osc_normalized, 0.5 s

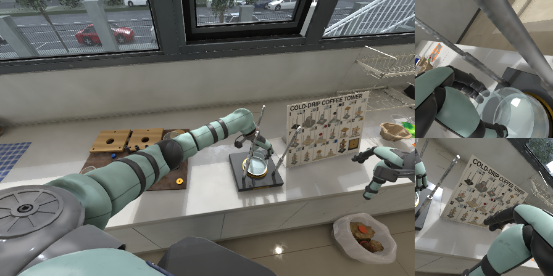R 398 -227 1117, 0 0 -100, 100 0 0, 81, tips 13 -10 103, 18 89 104, 3 90 105. L 543 -13 903, 1 -1 -100, -17 99 -1, 44, tips 13 -10 105, 18 -67 105, 4 -67 105. Base. Head 22 45. Camera 95 29 1454, 62 27 -74, 38 -93 -2

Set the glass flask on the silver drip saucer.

[0.000, 0.000, 0.000, 0.000, 0.000, 0.000, -1.00, 0.000, 0.000, 0.000, 0.000, 0.000, 0.000, 0.000, 0.000, 0.000, -0.004, 0.007, -0.003, 0.000, 0.000, 0.000, -0.29, -0.012, 0.193, 0.031, 0.007, -0.131, 0.021, -0.006, -0.096, 0.016, 0.000, 0.000, 0.000, 0.000, 0.000]
